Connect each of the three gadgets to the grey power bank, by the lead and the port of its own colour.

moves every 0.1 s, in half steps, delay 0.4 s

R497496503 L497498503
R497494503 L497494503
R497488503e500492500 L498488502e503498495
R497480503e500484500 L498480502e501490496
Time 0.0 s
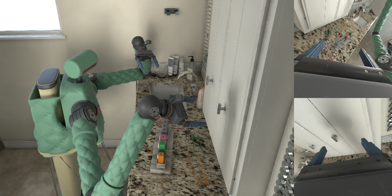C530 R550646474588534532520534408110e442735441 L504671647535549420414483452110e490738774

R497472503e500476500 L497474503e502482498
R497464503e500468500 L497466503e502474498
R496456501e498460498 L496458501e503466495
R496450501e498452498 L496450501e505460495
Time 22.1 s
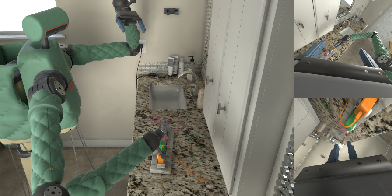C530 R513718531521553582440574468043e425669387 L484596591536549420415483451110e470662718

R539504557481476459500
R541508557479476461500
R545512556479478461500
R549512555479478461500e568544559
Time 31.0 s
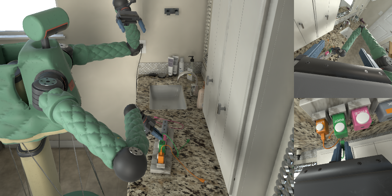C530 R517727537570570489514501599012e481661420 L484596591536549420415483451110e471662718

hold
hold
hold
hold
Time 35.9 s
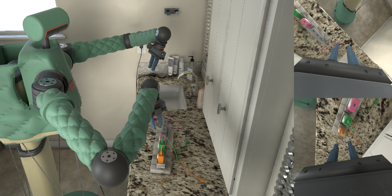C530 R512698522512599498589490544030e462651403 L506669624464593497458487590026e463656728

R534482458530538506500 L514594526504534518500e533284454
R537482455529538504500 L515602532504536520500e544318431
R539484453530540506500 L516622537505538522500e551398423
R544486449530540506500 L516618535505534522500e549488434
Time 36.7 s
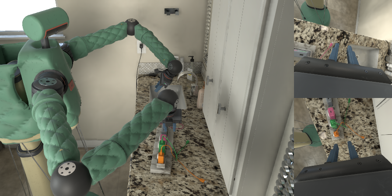C530 R528690502510592537598497481030e436648388 L513711635447579530518476595026e473625714

R558518420502502500500 L499576504500512508500
R557530422 L499566504501506504500
R551544434e520510506 L498556502e516538472
R542556446e524514509 L498548502
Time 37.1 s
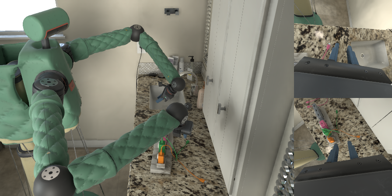C530 R539689491517586549592503462030e429646386 L515730638443572539535478591026e478634709

R524554468 L499536504
R509548486 L497528503
R502524498 L497512503
L497504503
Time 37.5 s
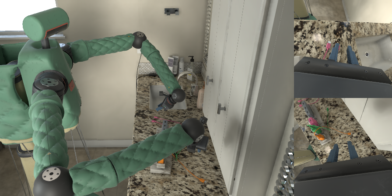C530 R551696474518585550592504461030e429648386 L515745639442569543542480589026e482644704

hold
hold
hold
L498498500
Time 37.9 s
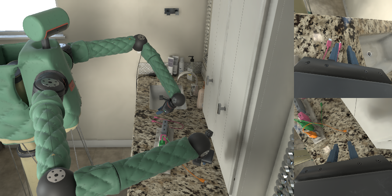C530 R555707469518585550592504461030e431649386 L516752639442569543542480589026e482648703

hold
L496496501
hold
L497496503
hold
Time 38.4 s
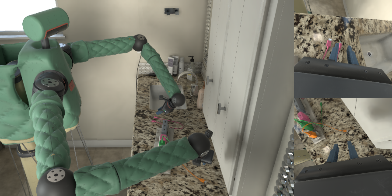C530 R555707469518585549592503461030e431650386 L516752639442569543542480589026e482648703

hold
hold
L491510504
L486522509
L482532512
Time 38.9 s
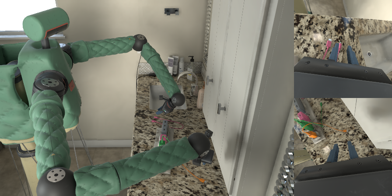C530 R555707469518585549592503461030e431649386 L515752639442569543542480589026e482648703

L484534512
L486534509
L489528506
L495520505e510514481
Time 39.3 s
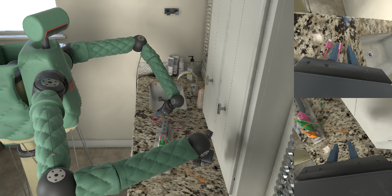C530 R555707469518585549592503461030e431650386 L514755640442569543542480589026e482649704

L497514505e509510484
L497506503500502500500
L497500503500502500474
L497500503
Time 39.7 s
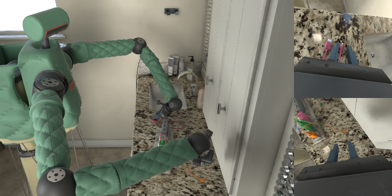C530 R555707469518585549592503461030e431650386 L511763642442569543542480589026e481654704

L497502503
hold
hold
hold
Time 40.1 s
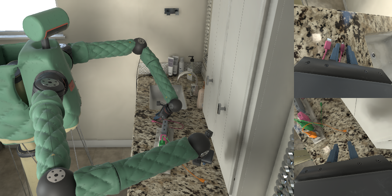C530 R555707469518585549592503461030e431650386 L511764642442569543542480588012e482654703

L498482500
L498460500
L496436501
R496496501 L494422499500496500500
L490426492505484493500
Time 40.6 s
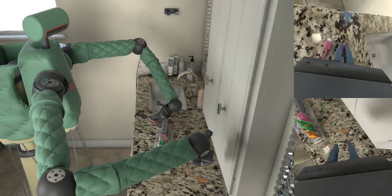C530 R555707469518585549592503461030e431650387 L511764642442569544542480588008e481654704

L486440483509468486500e497468507
L481456478512460481500
L480464476512456479500
L482468471512452481500
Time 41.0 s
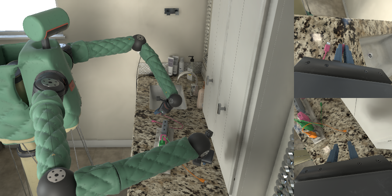C530 R555707469518585549592503461030e431650386 L511750641442570542540479589008e479646708

L481470469513452483500
L479474468514452487500e500490500
L479476468514452487500e500488500
L480476465515450486500e500486498
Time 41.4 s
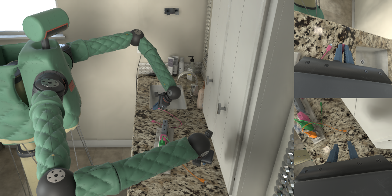C530 R555707469518585549592503461030e431650386 L507741636441575531507467594008e476640712

Re513514505 L480478465514450489500e500490498
L484476465515450493500
L486476464515450493500
L482484463515450495500
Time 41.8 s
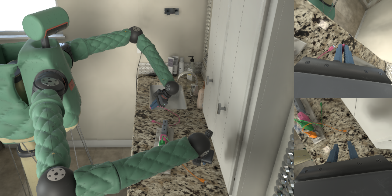C530 R555707469518585549592503461030e431650386 L504736628441579518470458586008e474635715

L484480463514450497500e505492493
L486482462514450499500e506488490
L490484461514450499500e508488488
L490484461515450501500
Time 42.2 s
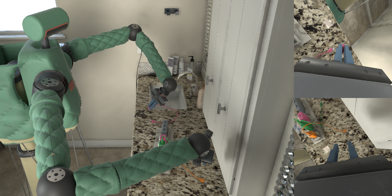C530 R555707469518585549592503461030e431649387 L501732621441581507442453566008e473633716

L490484463515450501500
L492486461515450503500
L494486462513450505500e511490483
L496488462514450507500e512488481
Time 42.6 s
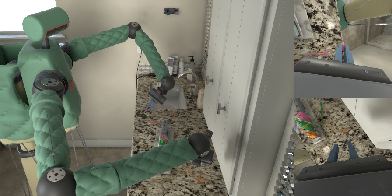C530 R555707469518585549592503461030e431649387 L498729612443582493422448534008e473629716

L498488462514450507500e512490481
L498490462514450509500e512492481
L498490462512450510500e511490483
L500490463512452510500
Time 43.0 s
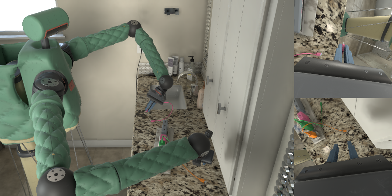C530 R555707469518585549592503461030e431649387 L497726603446581480418443492008e473624714

L503490465513452512500
L505492464513450514500
L505492464512452516500
L506492464512452516500e516488472
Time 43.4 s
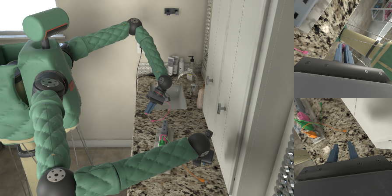C530 R555707469518585549592503461030e431650387 L497725595449580470430441461008e474622712

L508494463512452516500e518484468
L509494465512452516500e516486470
L511496465510452518500e518490468
L513496466510452518500e518490468
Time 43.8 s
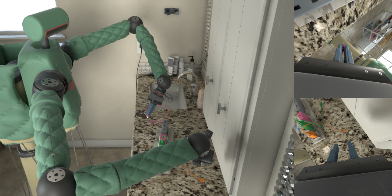C530 R555707469518585549592503461030e431649387 L499723585454578459460440431008e476617708

L514498468510454518500e518494468
L514498468509454521500e519492463
L516498470509454523500e519494463
L518498470509454523500
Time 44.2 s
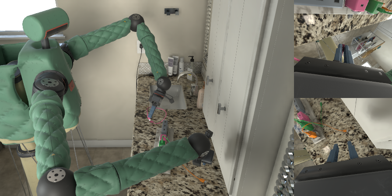C530 R555707469518585549592503461030e431649387 L501723578459577451491443418008e478613703

L518502471507454521500
L519502473507454521500
L521502473507454523500
L521504473505456523500
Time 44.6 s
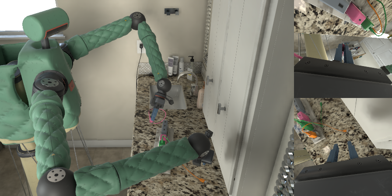C530 R555707469518585549592503461030e431650387 L506723570467575442534453419008e481608696

L519506475505454525500
L520508477505456525500
L520508479503458524500
L517510484503460524500
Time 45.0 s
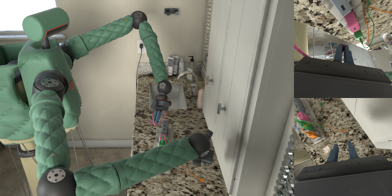C530 R555707469518585549592503461030e431649387 L511724563475573436567466434008e484605689

L516508488502464520500
L514508489502468518500
L510510492501472516500
L507508494501476514500
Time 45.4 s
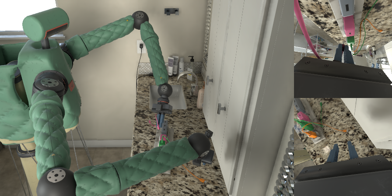C530 R555707469518585549592503461030e431650387 L515726559482571432588481457008e485605685

L505508497500482510500
L503514497501490506500
L502516498
L500510498
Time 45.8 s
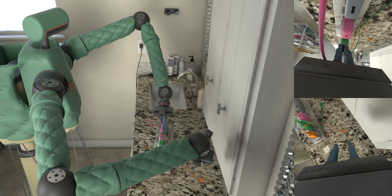C530 R555707469518585549592503461030e431649387 L519729556490570430598497482008e487605681

hold
hold
hold
hold
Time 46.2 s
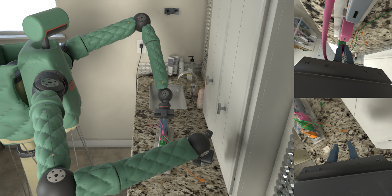C530 R555707469518585549592503461030e431650387 L520732555491570429599501488008e488607680

hold
hold
hold
hold
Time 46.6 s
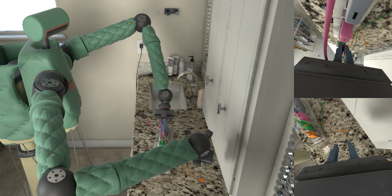C530 R555707469518585549592503461030e431649387 L520733555491570429599501488008e488607680

hold
hold
hold
L498498502
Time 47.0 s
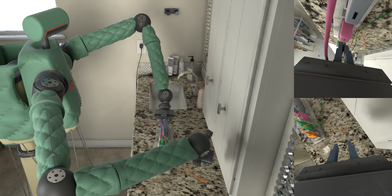C530 R555707469518585549592503461030e431649387 L520733555491570429599501488008e488607680

L498500502
L499502504
L497504505500498500500
L497502503
L498502502
L498502502
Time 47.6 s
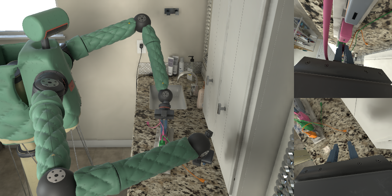C530 R555707469518585549592503461030e431649387 L520733555491570429599501488008e488608680

L497502503
L498502500
L498504500
L498506500
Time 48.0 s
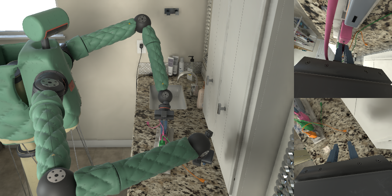C530 R555707469518585549592503461030e431649387 L520734555492570429599501489008e489609680

L498508502
L498510502
L498512500
L498514500
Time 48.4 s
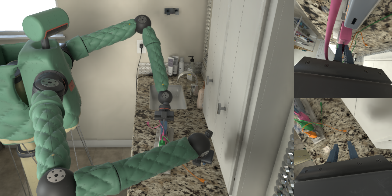C530 R555707469518585549592503461030e431649387 L520735555492570429599501489008e489610680

L496516501
L496516501
hold
hold
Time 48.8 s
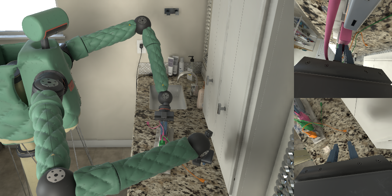C530 R555707469518585549592503461030e431650387 L520736555492570429599501489008e489611681

R498496502 L498506500502500500511
L498500500
L496498501
L495492503502500500500
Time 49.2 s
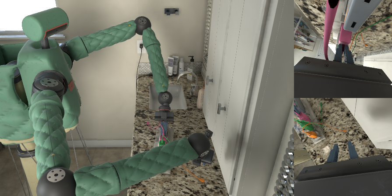C530 R555707469518585549592503461030e431650387 L520737555492569429599500489008e489612681

L495486513
L497476525
L502466538
L504458548
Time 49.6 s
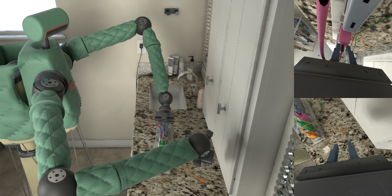C530 R556707469518585549592504461030e431650387 L521737555492570429599501489019e489611680

L503442551499502496500
R498498502500502500497 L503428551500508490511
R499500506497512503500 L501424561502516479500
R500504510493526506500 L499428572501524469500
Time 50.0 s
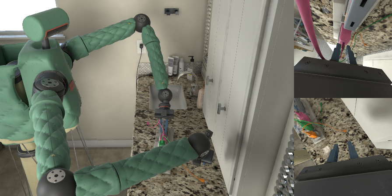C530 R555707469518585549592503461030e431649386 L521733559492570429599500489019e487608684

R504508518490538508500 L502434584502528463500
R505510523488546511500 L501442592502530463500
R506514529488550509500 L500450596502530463500
R509518533489552506500 L501458600504530462500
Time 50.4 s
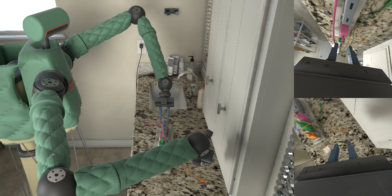C530 R556707469519586548590504457027e431650387 L522719571494571430598492483030e478596694

R509522533489552506500 L502464602505530464500e442510574
R507522531491550504500 L499468598505530466500e439538587
R508524535492552502500 L497470601505530466500e432568601
R506526536492552500500 L498474603507530466500e428588604
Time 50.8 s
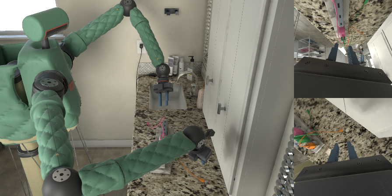C530 R557710474526591533571505430027e435651388 L522706590499573432586466462030e464589710

R506530536493552497500 L500478604507530466500e430598593
R508532535494552493500 L500482606507530466500e432580574
R507536533494552491500 L500486606506530464500e433556558
R507540531494552491500 L500488604508532463500
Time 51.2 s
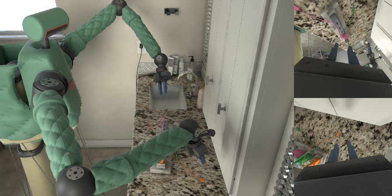C530 R560716482533593513534501406027e446654393 L523699615504576435560446441030e442599737

R507546531496550489500e563534546 L498492603511532465500
R507546531497550486500e562534548 L500496602511532465500
R506548527497546486500 L500502602511534465500
R503550524497542486500 L499506598511534467500
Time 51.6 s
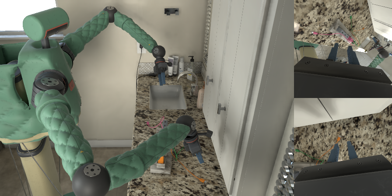C530 R562725490539592494495496400027e457660400 L523696639510577437528437427030e424612752

R502552518497536484500 L498512593513534466500
R503550512497532484500 L499516588513534464500e467530515
R499546506499524488500 L500524574513534466500
R499542504500516492500 L498530558514530470500
